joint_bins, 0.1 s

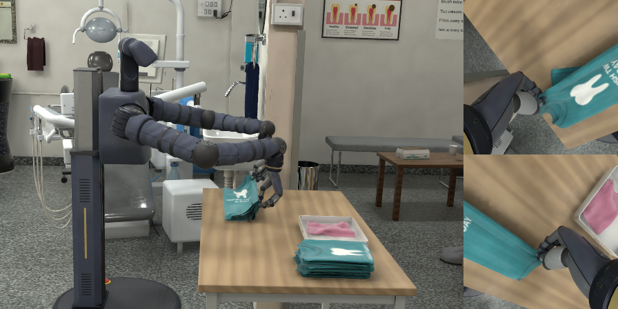R joints 74 35 -76 73 79 -94 38, 552 -213 68, -67 2 -74, 74 -3 -67, 0, tips 16 49 121, 17 59 126, 3 53 124, -13 50 122, -27 52 110. L joints 76 26 -78 68 80 -94 39, 562 152 67, -67 2 -75, -74 3 67, 0, tips 19 -48 121, 16 -61 126, 4 -51 123, -13 -50 122, -27 -52 109. Torso joints 556. Base. Camera 303 -2349 705, 6 98 -21, 100 -6 3

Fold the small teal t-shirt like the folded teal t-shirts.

128 127 128 125 127 129 126 0 128 128 128 128 128 128 128 128 128 128 128 128 128 128 128 128 126 128 124 127 129 126 0 128 128 128 128 128 128 128 128 128 128 128 128 128 128 128 128 128 128 128
